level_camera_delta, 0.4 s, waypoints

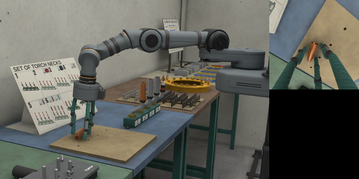R -188 455 1316, -9 100 -1, 61 7 79, 58. Base. Camera 475, 1 21 98, 100 -3 0

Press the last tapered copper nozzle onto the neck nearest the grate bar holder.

R499500500500500500455 B500500500
